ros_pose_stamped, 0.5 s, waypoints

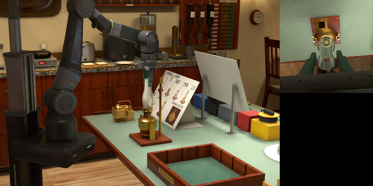R 354 342 1101, 0 0 -100, 71 -71 0, 48. Base. Camera 1082 -1540 1514, -37 90 -22, 92 38 1
pose: {position: {x: 0.3542, y: 0.3420, z: 1.1005}, orientation: {x: 0.924, y: 0.383, z: 0.000, w: 0.001}}
gripper: {position: 0.0478}
base: {forward: 0.0000, left: 0.0000, turn_left: 0.000}

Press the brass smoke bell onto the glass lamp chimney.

pose: {position: {x: 0.3368, y: 0.3874, z: 1.1595}, orientation: {x: 0.924, y: 0.383, z: 0.000, w: 0.001}}
